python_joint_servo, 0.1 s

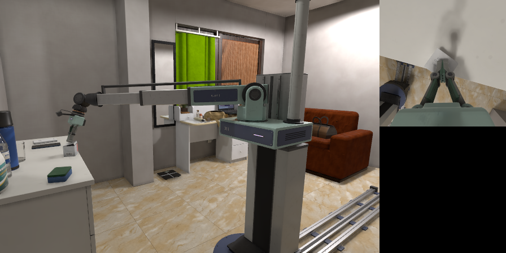R joints 41 88 233 226 20 -77 118, 824 -576 935, 36 12 -93, 31 -95 0, 0. Torso joints 691. Base. Camera 923 765 1212, -54 -82 -17, -84 55 0
arm.servo_j([0.717, 1.532, 0.233, 0.226, 0.341, -1.339, 2.060])
arm.gripper.move(0.000)
torso.move(0.691)
base.move(0.000, 0.000, 0.000)

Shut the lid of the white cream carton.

arm.servo_j([0.717, 1.520, 0.233, 0.226, 0.342, -1.329, 2.057])
arm.gripper.move(0.001)
